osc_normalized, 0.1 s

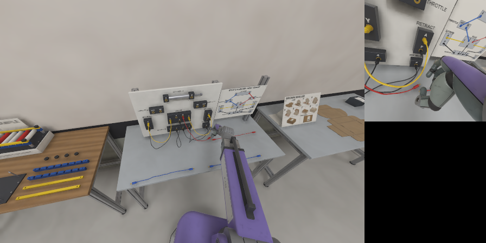R 708 88 174, 11 32 -94, 99 -12 7, 12, tips 17 26 104, 17 69 105, 6 37 86, -9 31 78, -18 32 70. Base. Camera 36 189 920, 70 15 -70, 21 -98 0

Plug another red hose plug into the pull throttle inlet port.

[0.028, -0.076, -0.068, -0.013, 0.009, 0.115, 0.75, 0.000, 0.000, 0.000, 0.000, 0.000, 0.000, 0.000, 0.000, 0.000, 0.000, 0.000, 0.000, 0.000, 0.000, 0.000, 0.000, 0.000, 0.000]
